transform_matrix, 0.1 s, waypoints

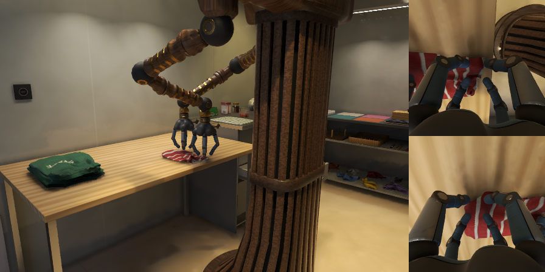R 666 -97 849, 0 0 -100, -67 74 0, 52, tips 0 -36 179, 36 0 179, 0 36 179, -36 0 179. L 462 -75 850, 0 1 -100, -75 -67 0, 52, tips 0 36 179, 36 0 179, 0 -36 178, -36 0 178. Base. Camera -684 1085 1319, 69 -69 -22, -71 -70 0
right matrix: -0.741 -0.672 0.001 0.666 -0.672 0.741 0.001 -0.097 -0.001 0.001 -1.000 0.849; gripper: 0.052; thumb: 0.000 -0.036 0.179; index: 0.036 0.000 0.179; middle: 0.000 0.036 0.179; ring: -0.036 0.000 0.179
left matrix: 0.667 -0.745 -0.002 0.462 -0.745 -0.667 0.006 -0.075 -0.006 -0.003 -1.000 0.850; gripper: 0.052; thumb: 0.000 0.036 0.179; index: 0.036 0.000 0.179; middle: 0.000 -0.036 0.178; ring: -0.036 0.000 0.178
base: 0.000 0.000 0.000

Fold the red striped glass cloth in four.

right matrix: -0.737 -0.676 -0.002 0.666 -0.676 0.737 0.002 -0.096 0.000 0.003 -1.000 0.844; gripper: 0.053; thumb: 0.000 -0.037 0.179
left matrix: 0.677 -0.736 -0.002 0.462 -0.736 -0.677 -0.003 -0.077 0.000 0.004 -1.000 0.845; index: 0.035 0.000 0.178
